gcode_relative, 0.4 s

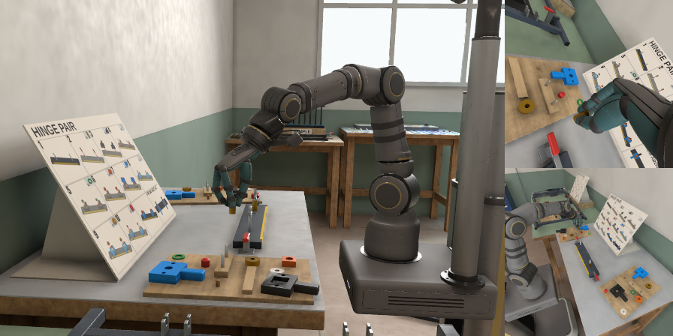R 433 278 115, 2 2 -100, 86 50 3, 4, tips 13 27 104, 20 43 106, 5 45 105. Base. Camera 336 1143 327, 7 -98 -17, -100 -7 2

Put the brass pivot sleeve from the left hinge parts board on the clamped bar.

G91 G1 X-17.8 Y-80.6 Z-0.2 A0.3 B-1.1 C0.0 S0.0
